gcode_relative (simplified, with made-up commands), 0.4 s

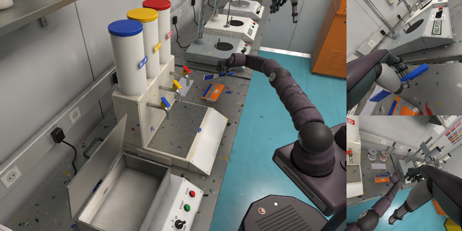R 485 68 1455, 0 0 -100, 100 0 0, 114, tips 15 -24 137, 21 109 141, 4 109 141, -13 110 136, -28 111 118. L 900 19 921, 24 -3 -97, -96 13 -24, 10, tips 16 -28 139, 23 -53 141, 5 -53 140, -13 -53 136, -27 -51 121. Camera -318 940 1839, 69 -31 -66, -41 -91 0

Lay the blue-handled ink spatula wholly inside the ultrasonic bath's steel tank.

T2 G91 G1 X-0.3 Y0.0 Z5.9 A0.1 B0.4 C0.0 S0.0
